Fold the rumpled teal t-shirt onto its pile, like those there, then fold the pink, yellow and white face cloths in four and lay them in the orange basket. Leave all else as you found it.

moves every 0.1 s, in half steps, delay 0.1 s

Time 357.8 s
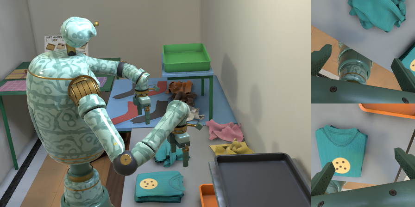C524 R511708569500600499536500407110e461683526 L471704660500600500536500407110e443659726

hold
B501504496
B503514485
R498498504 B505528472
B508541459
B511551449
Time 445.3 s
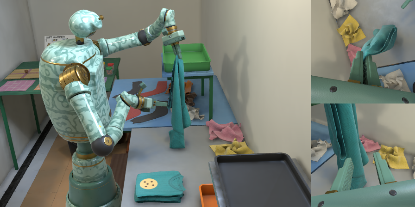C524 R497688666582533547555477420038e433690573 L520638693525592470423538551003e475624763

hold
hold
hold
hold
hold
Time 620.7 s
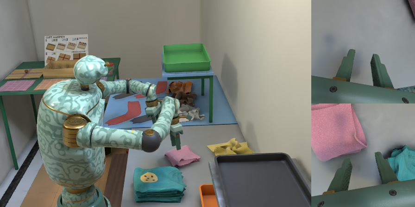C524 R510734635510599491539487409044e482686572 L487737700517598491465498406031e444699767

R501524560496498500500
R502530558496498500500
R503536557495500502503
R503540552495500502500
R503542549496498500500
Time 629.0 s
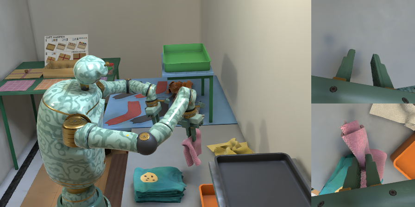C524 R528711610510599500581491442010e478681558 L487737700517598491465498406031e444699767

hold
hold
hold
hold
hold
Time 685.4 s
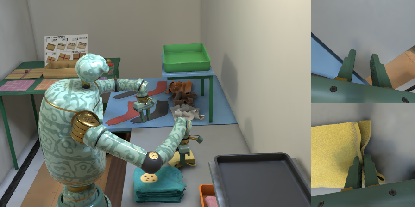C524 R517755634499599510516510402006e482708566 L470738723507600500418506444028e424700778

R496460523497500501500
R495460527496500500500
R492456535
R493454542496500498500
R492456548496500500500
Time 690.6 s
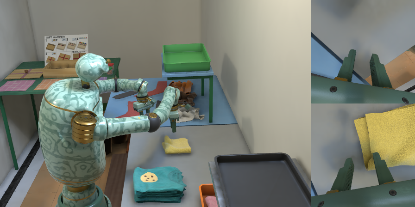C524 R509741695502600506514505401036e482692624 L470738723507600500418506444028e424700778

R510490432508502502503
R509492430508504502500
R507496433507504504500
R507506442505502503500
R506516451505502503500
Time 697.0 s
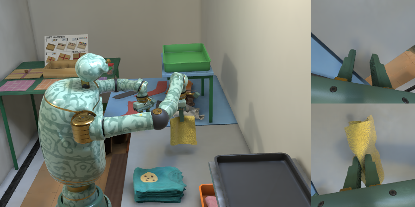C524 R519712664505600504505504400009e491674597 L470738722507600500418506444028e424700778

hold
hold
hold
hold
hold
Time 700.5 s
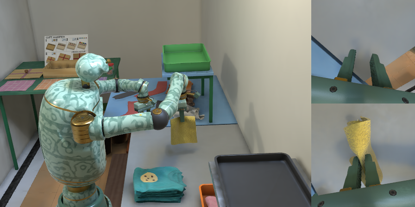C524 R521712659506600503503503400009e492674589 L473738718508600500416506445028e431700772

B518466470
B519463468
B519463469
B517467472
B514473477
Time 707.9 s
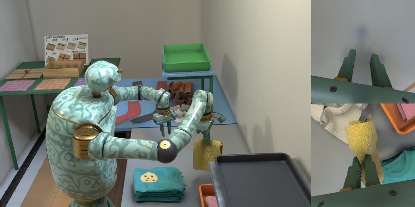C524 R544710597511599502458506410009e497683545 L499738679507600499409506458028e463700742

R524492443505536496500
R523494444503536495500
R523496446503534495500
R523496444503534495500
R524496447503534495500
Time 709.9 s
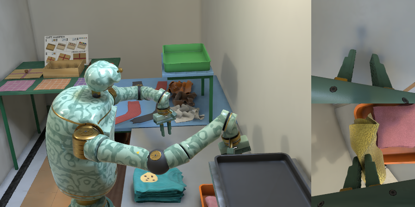C524 R570710547528596500404528501009e490681524 L499738679507600499409506458028e463700742

R498500499500502500500
hold
hold
hold
hold
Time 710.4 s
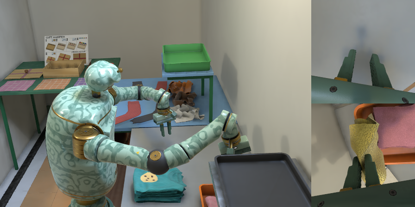C524 R570710547528596500404528501009e490681524 L499738679507600499409506458028e463700742

hold
hold
hold
hold
hold
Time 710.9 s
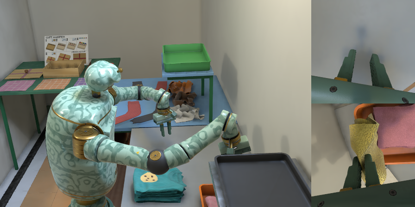C524 R570710547528596500404528501009e490681524 L499738679507600499409506458028e463700742

hold
Re503508504
Re505520512
Re507528517
Re508530523
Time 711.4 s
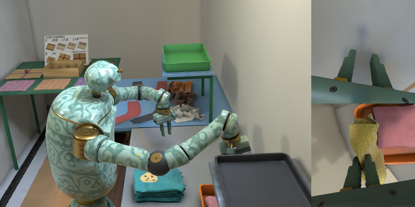C524 R570710547528596500404528501009e491683525 L499738679507600499409506458028e463700742

Re509530525
Re508528527
hold
Re503508511
hold
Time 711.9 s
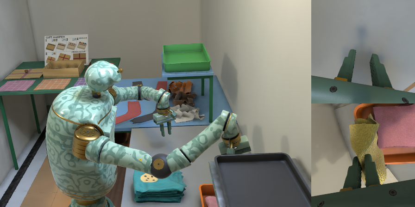C524 R570710547528596500404528501009e493690531 L499738679507600499409506458028e463700742

hold
hold
hold
hold
hold
R507524499500502496500
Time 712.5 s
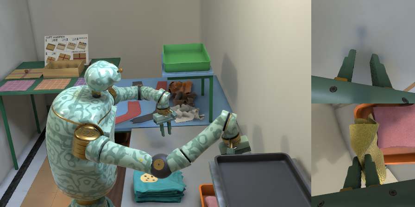C524 R570710547528596500404528501009e493690531 L499738679507600499409506458028e463700742

R514548499499502493500
R513552498500500491500
R508544498501500489500
R501538498501500489500
R493534501500500491500
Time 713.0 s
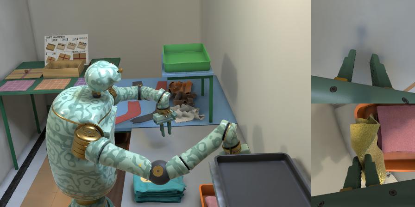C524 R572721547534594500406534501009e490700529 L499738679507600499409506458028e463700742

R487528500499502493500
R482524499499502493500
R478520502499500493500
R475518500501500494500
R470516500501500494500
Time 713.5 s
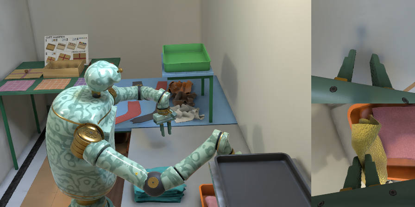C524 R569728547539592499408539501009e485707525 L499738679507600499409506458028e463700742

R466516500
R463520500
R463524500
R462528500
R461530501
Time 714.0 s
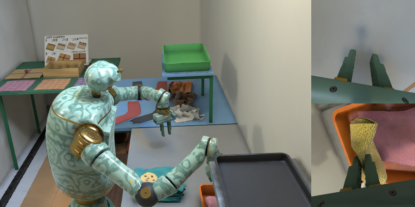C524 R560733547542591500409542501009e478713518 L499738679507600499409506458028e463700742

R462530500
R463530500501500503500
R466530500500500504500
R470528500500500504500
R475526500500500504500
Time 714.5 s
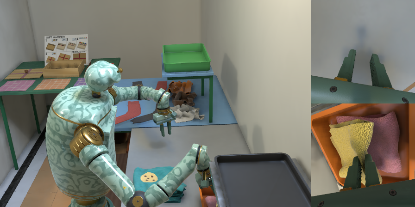C524 R550742547540591500409540501009e470719513 L499738679507600499409506458028e463700742

R479524500500500504500
R484522500500502504500
R488518500502500505500
R493510501500500504500
hold
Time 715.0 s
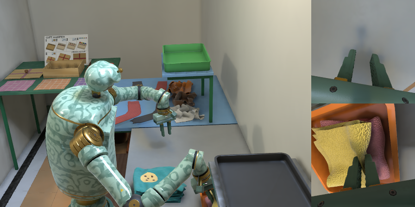C524 R545748547537593500407537501009e467721512 L499738679507600499409506458028e463700742

hold
hold
hold
R498500499500500500510
hold
R498498499500500500503
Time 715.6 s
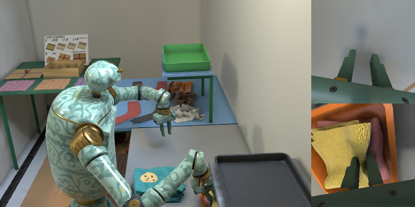C524 R545749547536593499407536501019e467721512 L499738679507600499409506458028e463700742

R500498500500500500497
hold
hold
R497498501500500500511
hold
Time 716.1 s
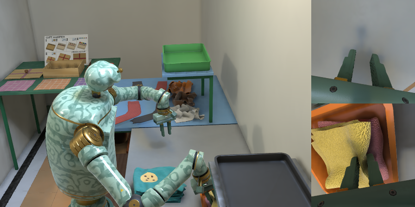C524 R545749547536593499407536501016e467721512 L499738679507600499409506458028e463700742

hold
R498500499
R498496499502500501500
R496488500501500503500
R491478500500500504500
R488470500500500504503
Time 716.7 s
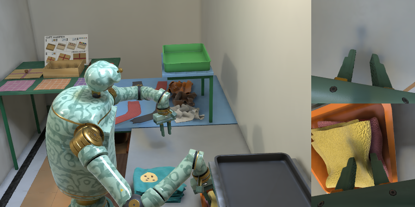C524 R544748547535594500406535501027e467720511 L499738679507600499409506458028e463700742

R490472501500500504500
hold
hold
R498500499
hold
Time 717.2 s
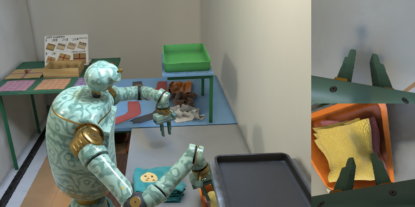C524 R542743547532595500405532501030e469717510 L499738679507600499409506458028e463700742

hold
hold
R500484504497488501500 L518498480
R500470509492478502500 L535498460
R501466510492474502500e519484508 L543500451502498501500
R500468512492474502500e518486510 L540500451
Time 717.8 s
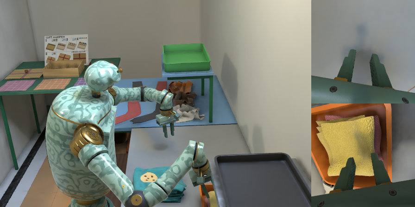C524 R543739548531595499406531490030e470715510 L504738674507600499409506458028e468701738

R498474512492474502500e517486507 L538498455
R498480512491472504500e515488506 L535498457501498498500
R499488511491470504500 L535500457
R500492513490468501500 L534500459
R497496514489466499500 L531500460501500498500
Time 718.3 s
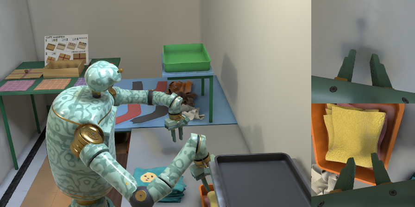C524 R543734551529596500411527463030e474712512 L514739662506600500410506457028e480702726

R497496514489466499500 L530500462
R497496514490466501500 L528502461
R497496514490466501500 L529502463500498500500
R494496515490466501500e505506512 L528502465e519508456
R494496515488466500500 L526504464501500498500
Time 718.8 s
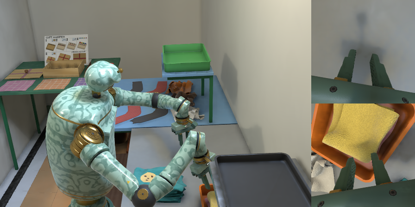C524 R542733555528596500428521434030e476712514 L522739652506600501410506456028e488702714

R496496516489466499500 L526504464
R496498516491466500500 L525504466501500498500
R494498515490466501500 L525504466
R494498515488464500500 L524504468503498499500
R494498515488464500500 L524504468
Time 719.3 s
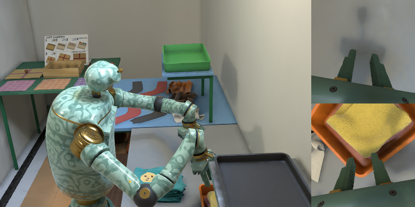C524 R541732559528596500453514413030e477713517 L530741642506600502410507456028e492704703

R494500515490466501500 L524504468
R494498515491466500500 L525504470
R494498515491466500500 L525504470501500498500
R495498513488466500500e505494503 L525504470e505508457
R497500514488466500500e507488499 L524506472
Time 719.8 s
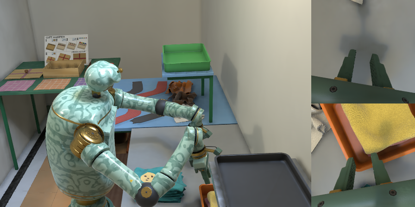C524 R540732563528596500484505401030e478713519 L537742634506600504411507455028e495703692

R497500514491466500500 L523508474
R497498514491464500500 L524506472
R495500513490464501500 L523506471
R495500513490466501500 L523508474499500497500
R495500513490466501500 L523510474
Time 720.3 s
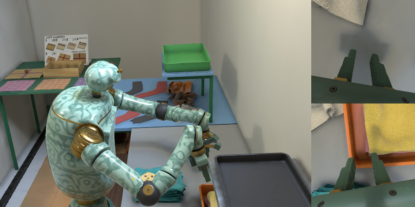C524 R539733567527596500517495401030e480712520 L544745627506600504411507455028e496704680

R495500513491466500500e504492500 L522510476
R495500513491466500500 L522510476
R495500513491464500500 L524510477
R497502514490464501500 L523510478502500496500
R497502514488466500500 L523512478
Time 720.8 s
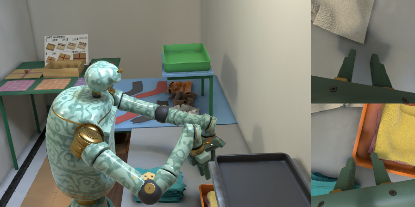C524 R538733571526597500550487415030e481712522 L551748620507600504411508455028e496702667

R495500513489466499500 L523512478
R496500511491468500500 L519510481
R496500507495480502500 L513506489
R498500504
L500498500
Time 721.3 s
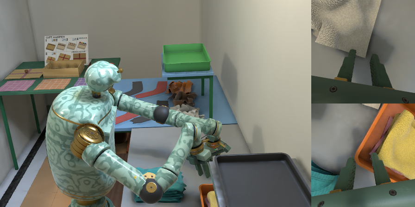C524 R537733573526597500568482429030e482712523 L555751616507600505411508455028e495699659

hold
L499500502
L501512503498498499500
L502522505498496499500
L501526507500496500500
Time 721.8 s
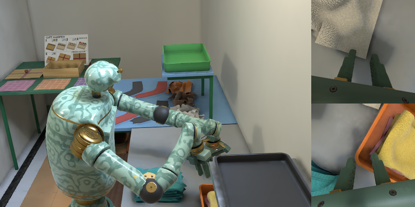C524 R537734573525597500568482429030e482712523 L555753616508600504411509454028e495699659

L500522504500496500500
L499518502
L499516502
L500514500
L498510499
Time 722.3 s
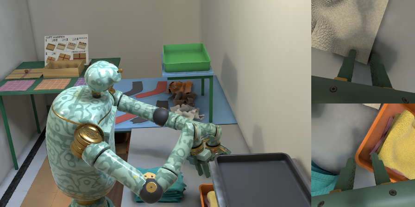C524 R537734573525597500568482428030e482712523 L555758617507600504412508452028e494702659

hold
hold
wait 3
L502500501500500500495
L504500502500500500490
L504500502
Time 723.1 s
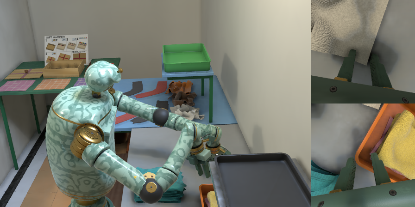C524 R537734573525597500568482428030e482712523 L555759617508600504412509452023e494702659

L503502504500500500495
L503500504
L503502504500500500495
L503502504
L503502504
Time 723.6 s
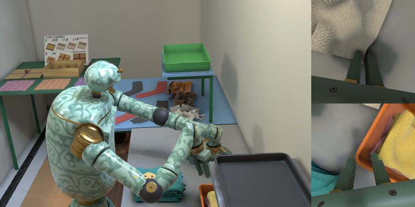C524 R537733573526597500568482428030e482712523 L556759617508600504412509453010e494701658

hold
hold
L499502502500500500497
hold
L501504503
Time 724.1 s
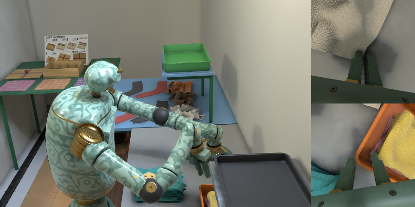C524 R537733573526597500568482428030e482712523 L557759617508600504412509453007e494701658

hold
L501504503
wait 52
L497492510
L492478519499502497500
L488476526497502496500
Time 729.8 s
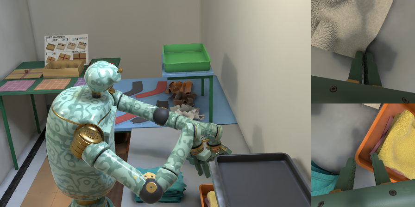C524 R537734573525597500568482428030e482712523 L556757619509600504412509453004e495702662

L485480528495502497495
L485488531496504498500
L484494534
L481498540501504498500
L479498543501506498500
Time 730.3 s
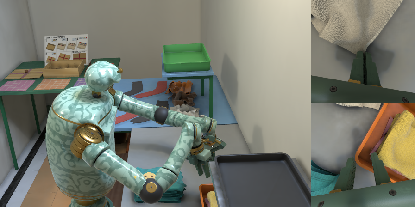C524 R537734573525597500568482428030e482712523 L553754627511599501411510455003e495707674

L479498548500506500500
L478498549500504500500
L475500555500504500500
L475500559500504500500
L473500563500506500500
